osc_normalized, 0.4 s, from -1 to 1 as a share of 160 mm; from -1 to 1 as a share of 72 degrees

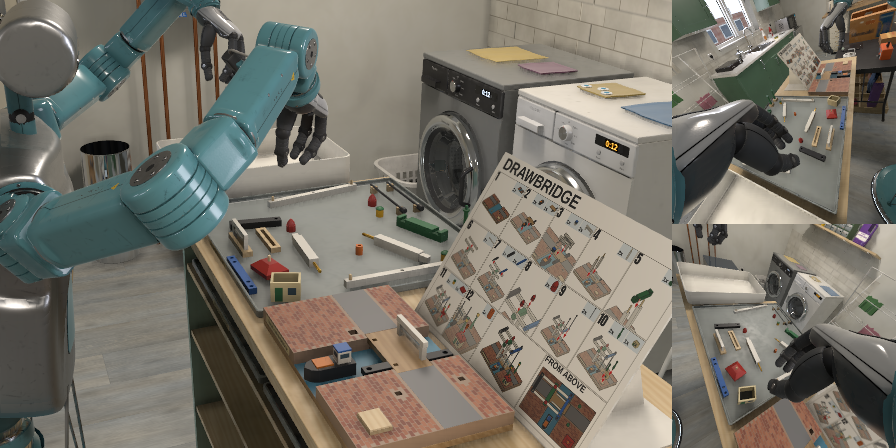R 501 -189 269, -18 22 -96, 83 56 -3, 22, tips 16 28 124, 21 64 125, 4 66 125. L 506 275 293, -26 -27 -93, -71 71 0, 20, tips 15 -30 125, 21 -64 125, 4 -65 126. Base. Camera 108 -1336 673, 35 85 -39, 93 -37 1

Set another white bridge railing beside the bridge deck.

[-0.034, 0.509, -0.289, -0.070, -0.024, -0.142, 0.68, -0.002, -0.031, 0.007, 0.000, 0.029, 0.007, 0.000, 0.003, 0.009, 0.000, 0.000, 0.000, 0.000, 0.000, 0.000, 0.59, 0.000, 0.000, 0.000, 0.000, 0.000, 0.000, 0.000, 0.000, 0.000, 0.000, 0.000, 0.000]
